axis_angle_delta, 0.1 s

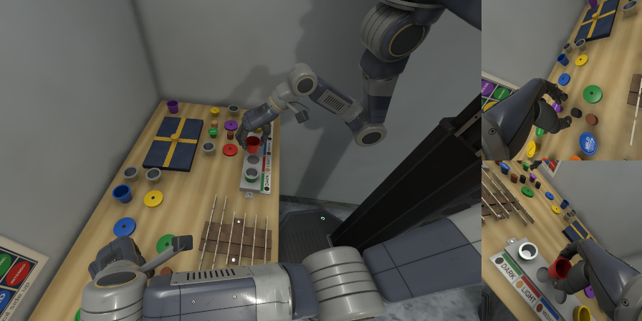R 362 -212 93, 1 0 -100, 100 7 1, 36, tips 14 21 125, 24 72 125, 7 72 125, -10 42 58, -21 41 52. L 664 115 85, 1 -1 -100, -58 82 -2, 34, tips 16 -23 124, 23 -72 126, 6 -72 126, -10 -40 66, -21 -39 60. Base. Camera 484 261 595, -11 -63 -77, -99 13 4

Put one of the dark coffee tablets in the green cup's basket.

right position: -0.7 1.0 -0.6; rotation: -0.07 -0.09 0.99 0.9; gripper: 2.1; thumb: 0.0 0.7 -0.1; index: -0.1 -0.3 0.0; middle: 0.0 -0.4 -0.1; ring: 0.0 -0.1 0.0; little: 0.0 0.0 0.0
left position: 0.0 -0.1 0.0; rotation: 0.56 -0.78 0.26 0.4; gripper: 3.4; thumb: 0.0 0.0 0.0; index: 0.0 0.0 0.0; middle: 0.0 0.0 0.0; ring: 0.0 0.0 -0.1; little: 0.0 0.0 0.0
base: 0.0 0.0 0.0
